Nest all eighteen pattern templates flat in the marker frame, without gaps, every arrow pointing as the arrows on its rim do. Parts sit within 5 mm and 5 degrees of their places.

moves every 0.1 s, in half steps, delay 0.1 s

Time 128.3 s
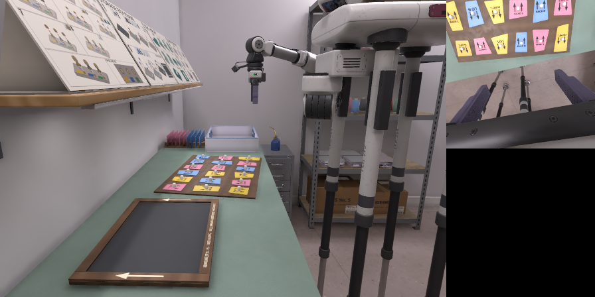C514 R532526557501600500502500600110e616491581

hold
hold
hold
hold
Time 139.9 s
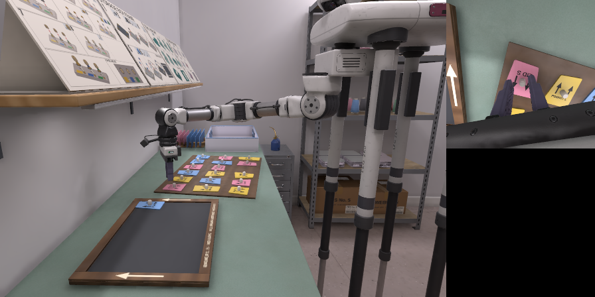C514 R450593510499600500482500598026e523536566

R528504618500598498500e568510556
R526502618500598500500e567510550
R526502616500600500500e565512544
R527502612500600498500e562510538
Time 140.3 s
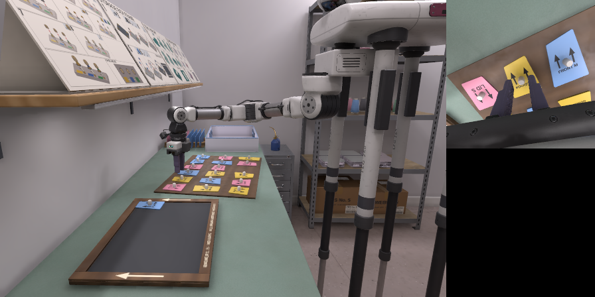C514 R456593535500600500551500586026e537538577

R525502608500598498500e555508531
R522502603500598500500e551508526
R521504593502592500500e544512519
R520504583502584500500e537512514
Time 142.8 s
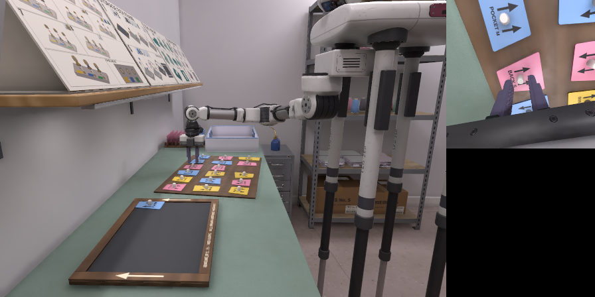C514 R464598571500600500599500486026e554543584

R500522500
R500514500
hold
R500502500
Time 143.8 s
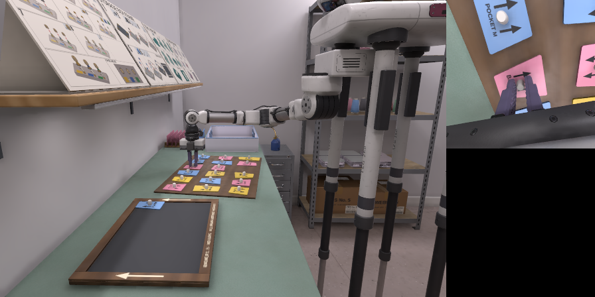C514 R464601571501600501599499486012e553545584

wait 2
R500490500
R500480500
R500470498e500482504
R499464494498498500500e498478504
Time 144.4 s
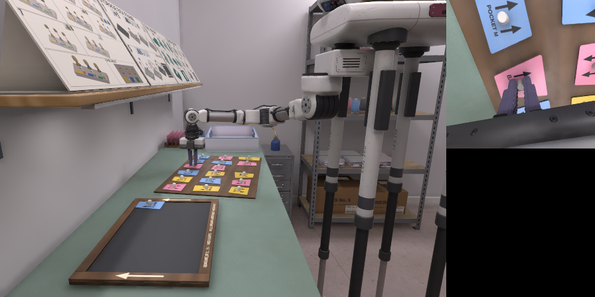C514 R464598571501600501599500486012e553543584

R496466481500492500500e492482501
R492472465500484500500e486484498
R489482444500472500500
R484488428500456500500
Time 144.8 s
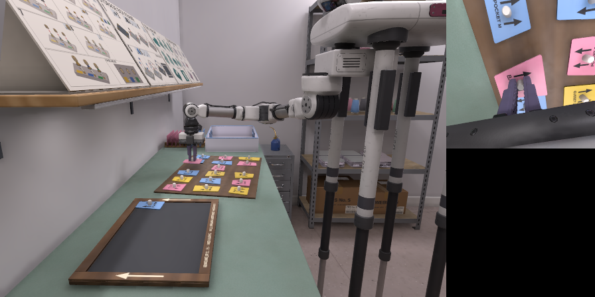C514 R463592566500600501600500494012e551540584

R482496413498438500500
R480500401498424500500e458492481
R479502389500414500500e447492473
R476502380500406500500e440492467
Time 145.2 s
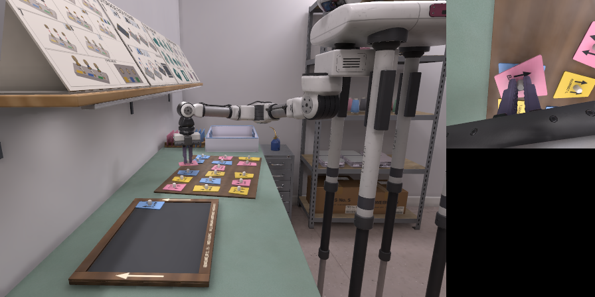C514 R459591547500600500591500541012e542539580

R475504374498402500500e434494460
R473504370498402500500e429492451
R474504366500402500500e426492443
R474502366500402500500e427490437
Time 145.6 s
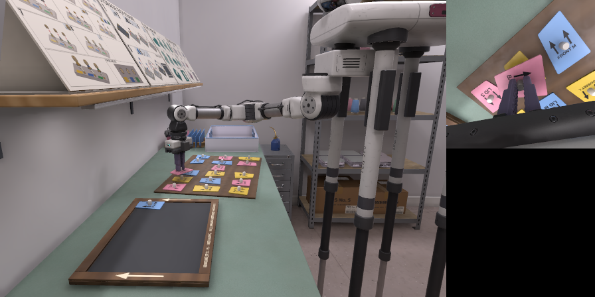C514 R454592520501600500542500591012e527537569

R474500366498402500500e426488429
R474500366498402500500e431492423
R474500368500402502500e432488415
R475500370500402502500e440492412
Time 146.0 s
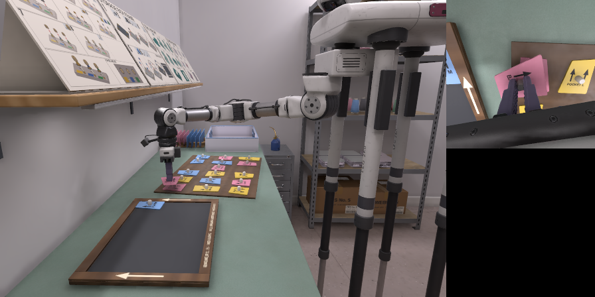C514 R449592492501600500472500596012e512535553

R477500376498400502500e446490411
R478502383498402500500e453492408
R478502395500408500500e460492411
R481502403500416502500e468494416
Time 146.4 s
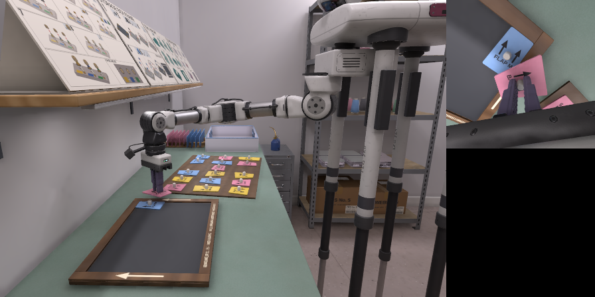C514 R444592466501600500416501554012e501533533

R484502417500430502500e477496427
R486502432498446502500e483498440
R490502452498464500500e491496459
R493502471500480500500
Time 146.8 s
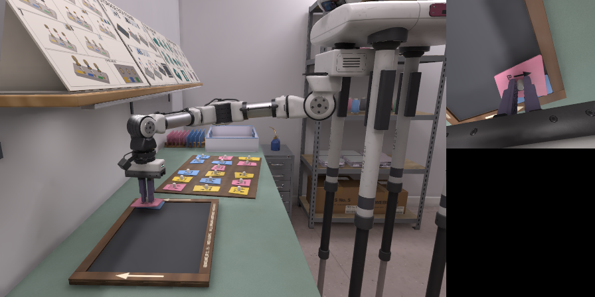C514 R441593450500600500401500510012e497532520

R498502486500490500500
R499502492
hold
R500500500500500502500
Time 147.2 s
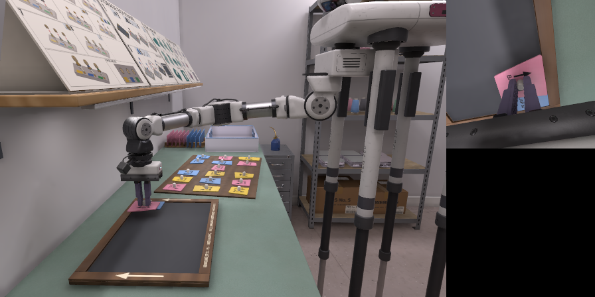C514 R440593447501600500400501504012e497532518

hold
R500500500500500500500
hold
hold
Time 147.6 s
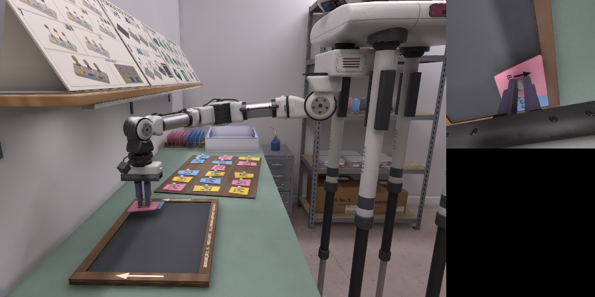C514 R440593447500600500400500504012e497532518

R500506500
R500516500
R500522500
R500522500
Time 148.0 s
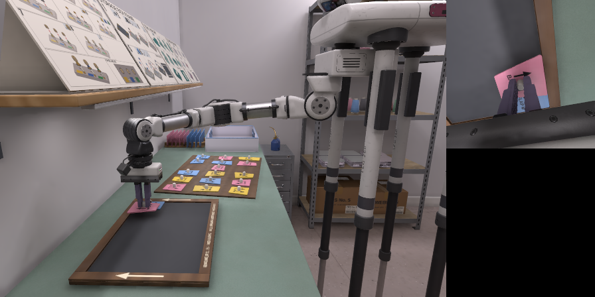C514 R441595447500600500400500504012e497533518

R500518500
R500514500
R498508504
R495504505
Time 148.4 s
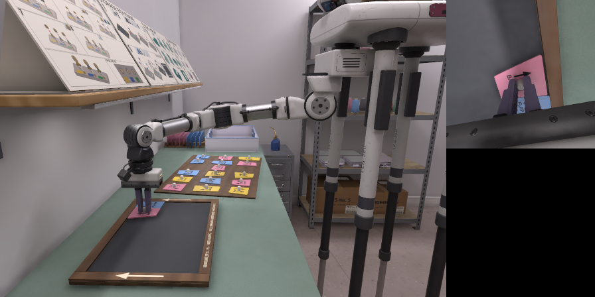C514 R440599447500600500400500504012e497535518

R495502507
R495500505
hold
hold
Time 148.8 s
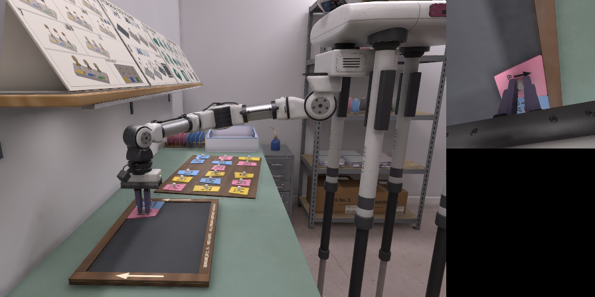C514 R440599448500600500400500503012e497536518

R498500500500500502514
hold
hold
R498500500500500500500
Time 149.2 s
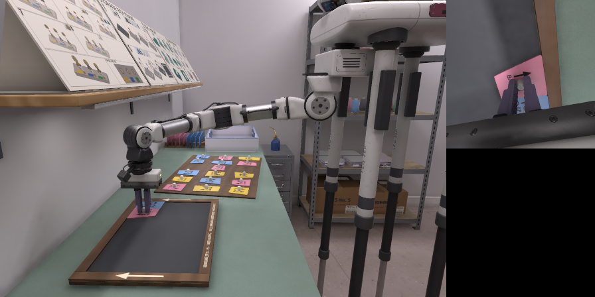C514 R440599448500600500400500503012e497536518

hold
R500500500
hold
hold
R500492500
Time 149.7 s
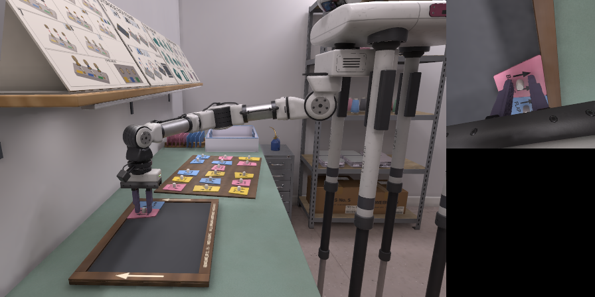C514 R439599448500600500400500503026e497536518

R502482500
R502472502
R503470506
R512474522500508500500e505484529
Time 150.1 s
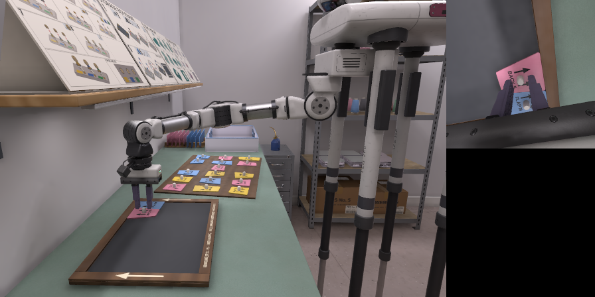C514 R440594448500600500400500503026e497534519

R522480539500518500500e510486550
R531486560500536500500
R541492575500552498500
R549498593500572498500e537508595
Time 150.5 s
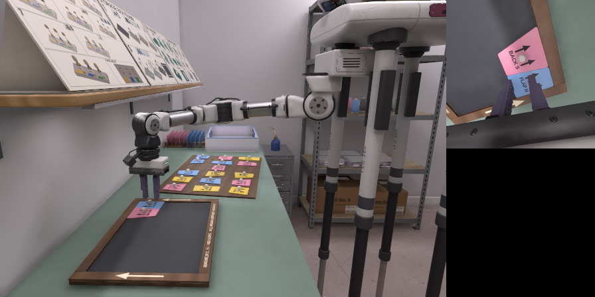C514 R445591458499600500402499522026e499532528

R554502603500588498500e550512605
R561504612500596498500e562516608
R565506617500598498500e574516610
R566506621500600498500e582516605
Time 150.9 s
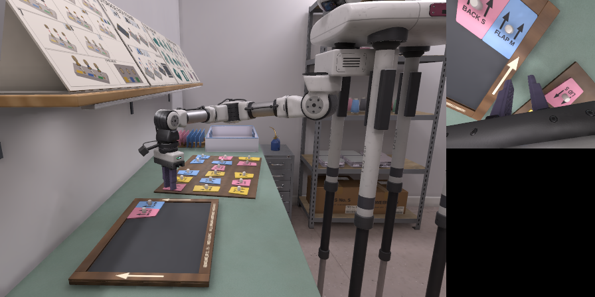C514 R456592480500600500434500575026e509535550

R566506623500600498500e593518600
R566506623500600498500e600520591
R566506623500600498500e605518581
R566506621500600498500e610518572
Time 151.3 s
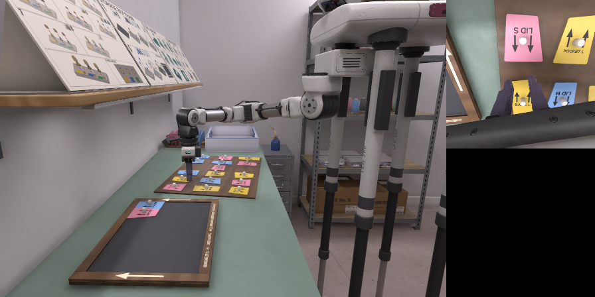C514 R470593505500600500500500600026e528538571

R564504618500600498500e613518562
R561504612500598498500e611518550
R556506603500594498500e602516536
R548506588500580498500e589512527
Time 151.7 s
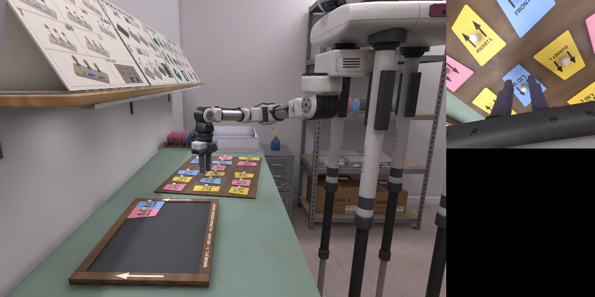C514 R484594532500600499572500569026e557543586

R540506573502564500500
R528504552502542500500
R518502532500526498500
R510500517500512498500
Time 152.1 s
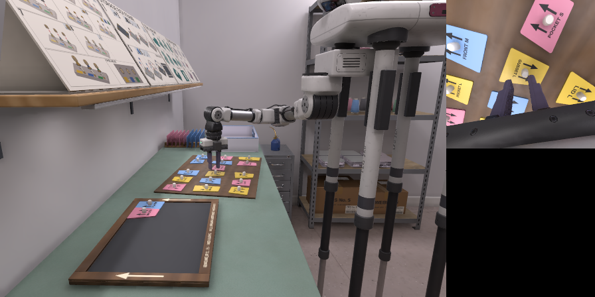C514 R491595544500600500591500541026e569545588

R503500508
R502500504500502500500
hold
hold
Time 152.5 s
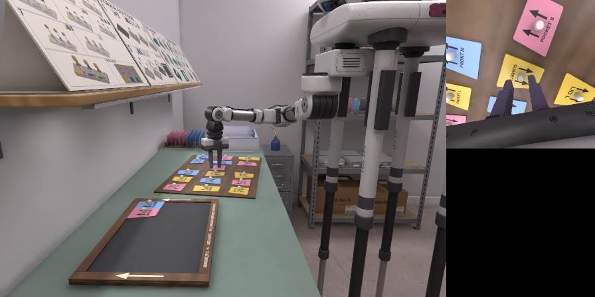C514 R491595545500600500592500538026e570545589

hold
R500508500
R500516500502500500500
R500524500
R500526498
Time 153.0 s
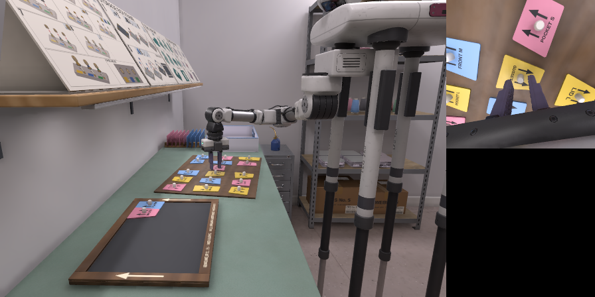C514 R491596545500600500592500538026e570546588

R500522500
R500516500
hold
hold
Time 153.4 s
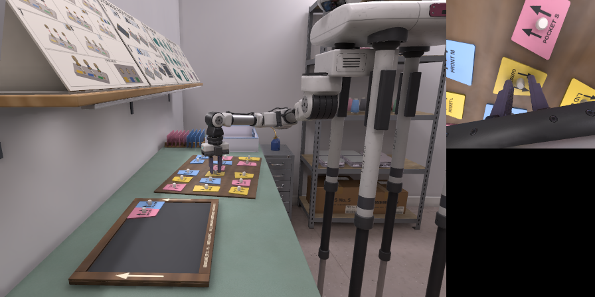C514 R491601545500600501592500538026e571548588

hold
R500500500500500500474
hold
hold
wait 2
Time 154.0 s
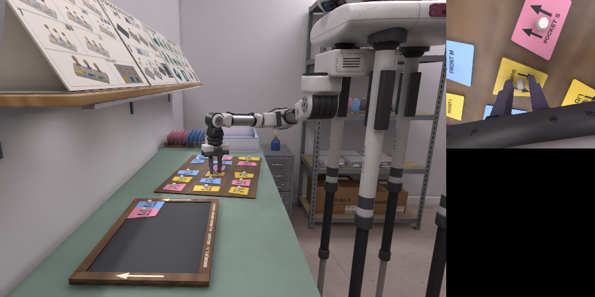C514 R491601545500600501592500538019e571548588

hold
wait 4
R500490500
R500480500
R498470498e495480505
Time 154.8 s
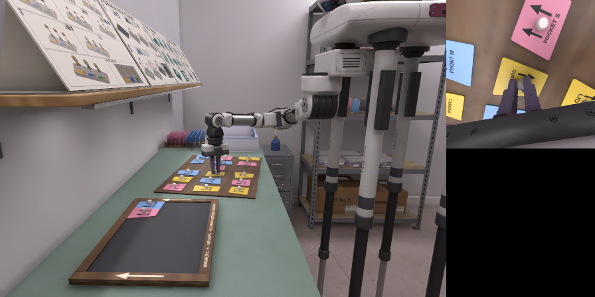C514 R491600545500600501592500538012e571548588

R497464494500498500500
R492462483500492500500
R486468468500484500500
R478476451500472500500
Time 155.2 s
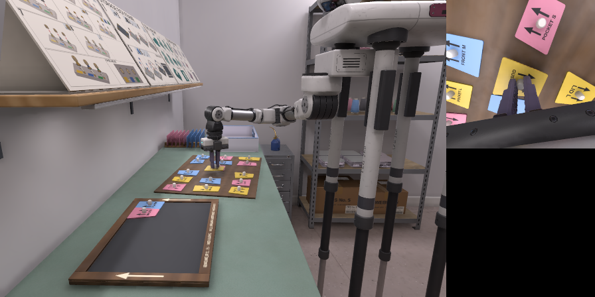C514 R490593542500600501591500542012e566543588

R471484436500456500500
R465490421498438500500e428484481
R458494410498424500500e413480471
R453500402500414500500
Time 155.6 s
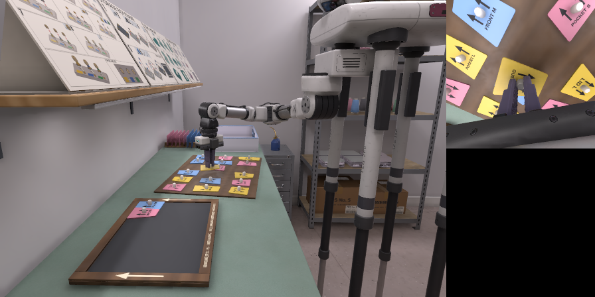C514 R484589528500600500570500572012e551540584

R452504394500406500500
R449504387500402500500
R446504383500402500500e397484431
R444506378500402502500e401482422
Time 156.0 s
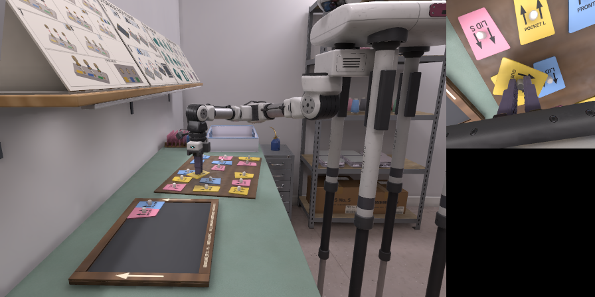C514 R475590508501600500518499598012e535539576

R444506378498402502500e406484412
R442506378498402500500e413488405
R442504378498402500500e420488398
R444504380500402502500e430486395
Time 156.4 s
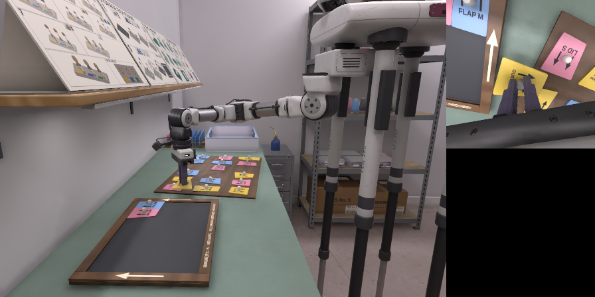C514 R462591480501600500441500581012e511535551

R444502382500402502500e440488392
R445502389498400502500e447490387
R448502395498402502500e460492395
R453504406498408502500e470490400
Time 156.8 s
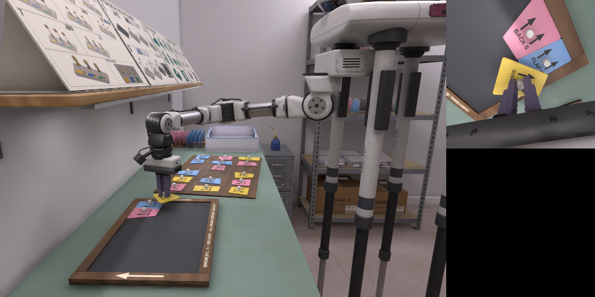C514 R452592458501600500405501530012e501533534

R456504412500418502500
R463504425500432502500
R471504440500446502500
R478504461498464502500
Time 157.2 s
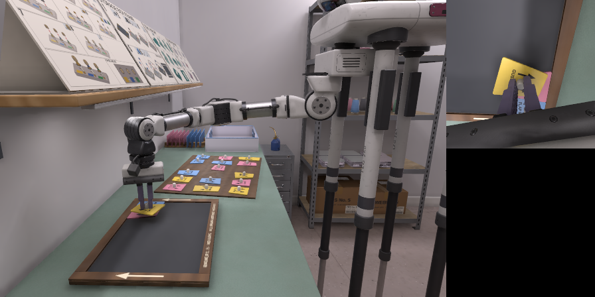C514 R443593439501600501404501471012e496532512

R485502476498480502500
R491502487500490500500
hold
R498500498500498500500
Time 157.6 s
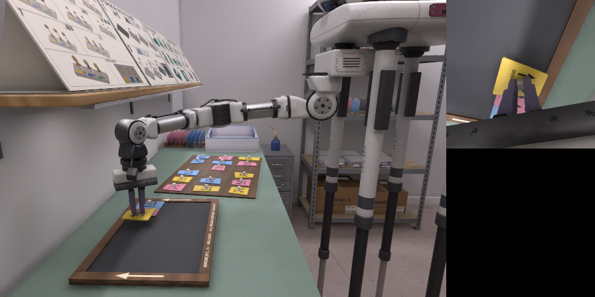C514 R440593432500600500412500453012e495532504

hold
hold
hold
R500508500
R502518502
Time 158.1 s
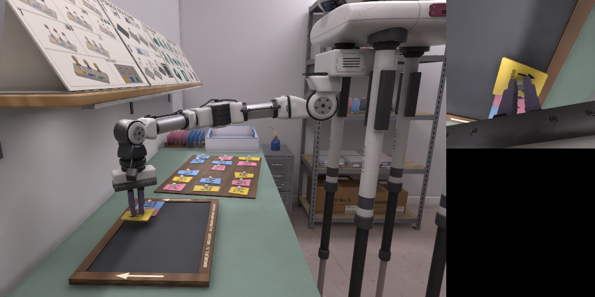C514 R440593432500600500412500452012e495532504

R500524500
R500524500
R500520500
R500514502
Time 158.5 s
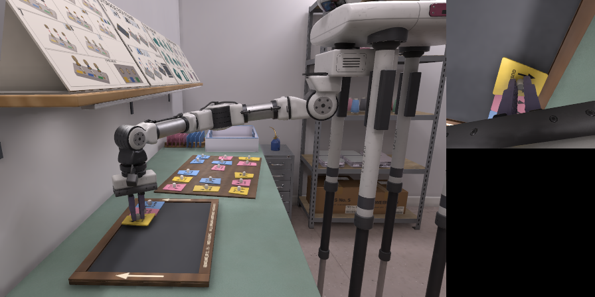C514 R440597432500600500412500452012e496534504

R496508503
R493504507
R493502505
Re500496500
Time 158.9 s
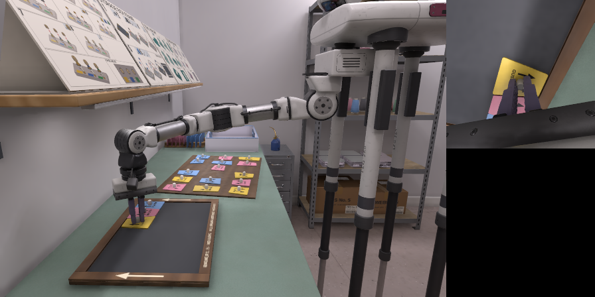C514 R439599433500600500412500452012e496535504

hold
hold
R500502500500500500514
hold
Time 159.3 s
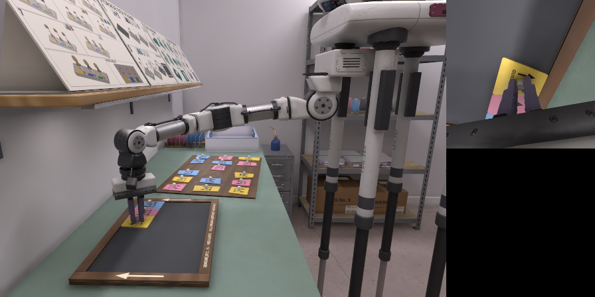C514 R439599433500600500412500453012e496535504

hold
hold
hold
hold
R500490500
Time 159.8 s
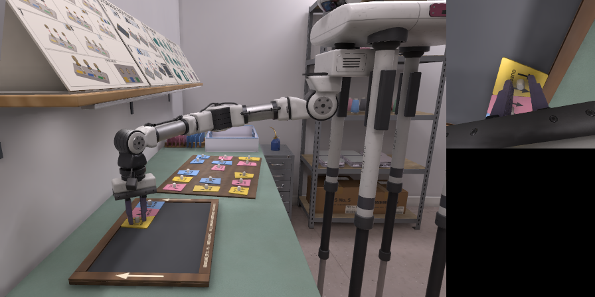C514 R439600433500600500412500453026e496535504

R500482500
R502474502
R505470509
R514472522500504500500
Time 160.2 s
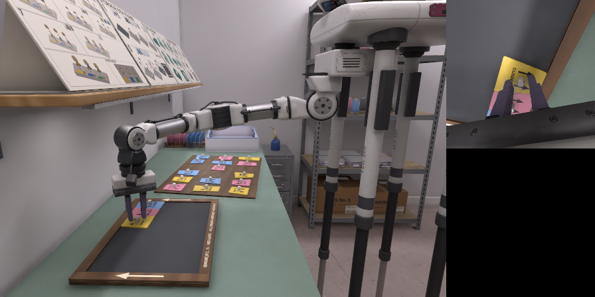C514 R439596434500600500412500453026e496533505

R524476535500508500500e504486555
R536484555500514500500e507490575
R548492572500518500500e515496594
R558498588500524498500
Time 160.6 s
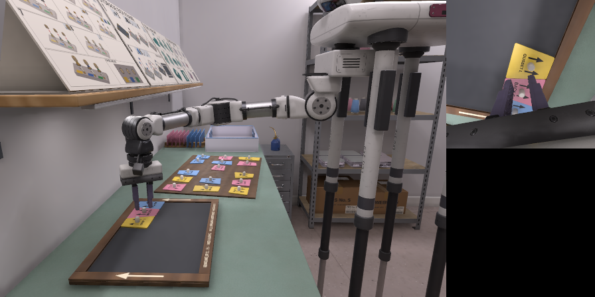C514 R445591443499600500409499459026e497531521

R567502597500528498500
R572506605500530498500e546512618
R575506610500530498500e556510618
R577506612500530498500e567504617
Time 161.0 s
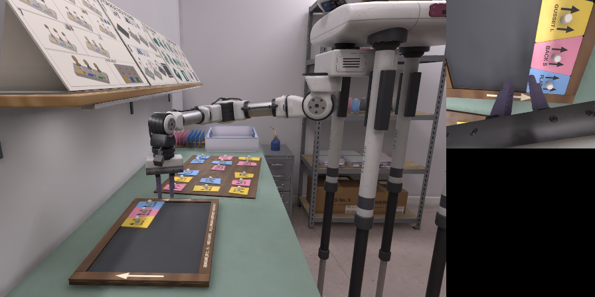C514 R459592463499600500402499478026e507533545

R575508610500530498500
R572510605500532498500
R567508599500530498500
R558508586502528498500e574502571
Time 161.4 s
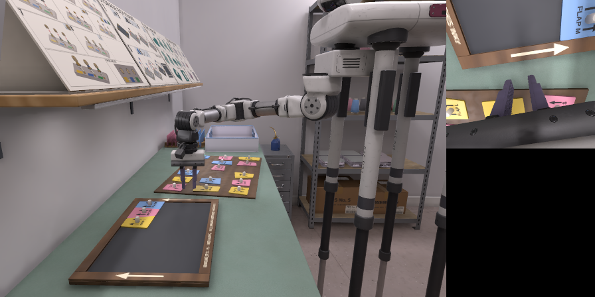C514 R472593483499600499400499498026e519535562

R548508570502524498500
R534506550500516498500
R522504533500510498500
R512502518
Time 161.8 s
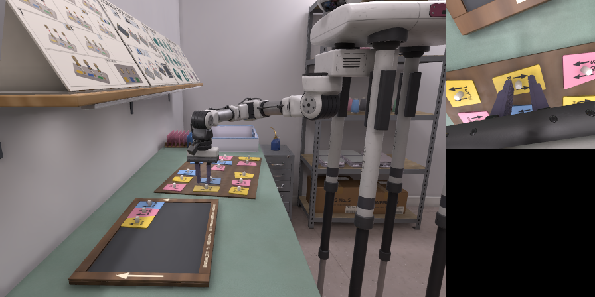C514 R483595499500600500401500515026e534536575

hold
R502500502
R500500502
hold
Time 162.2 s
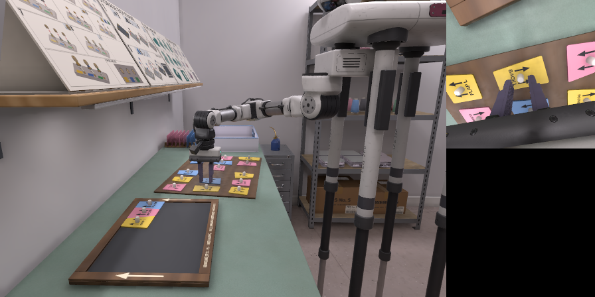C514 R484595501500600500401500516026e535536576

hold
R500508500
R502516500
R502524500
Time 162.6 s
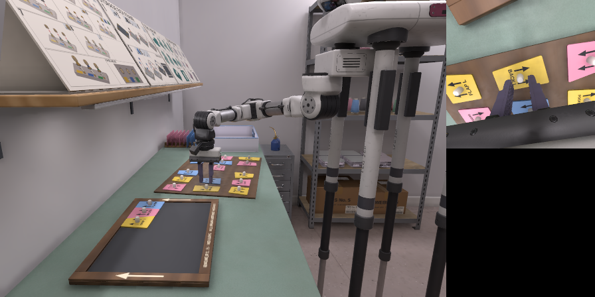C514 R484596501500600500401500516026e535537576

R500526500
R498522500
R500514500
R500506500
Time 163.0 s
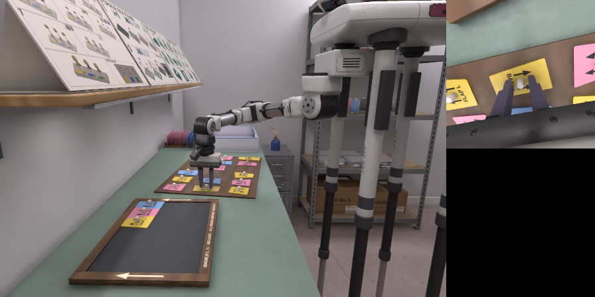C514 R484601501500600500401500516026e535539576

hold
hold
R500500500500500500474
hold
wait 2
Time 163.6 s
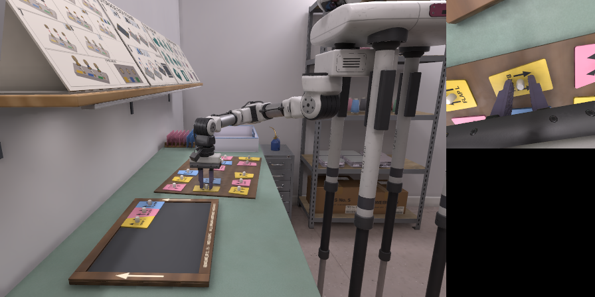C514 R484601501500600500401500516013e535539576

hold
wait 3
R500490500
R500480500
R498470496
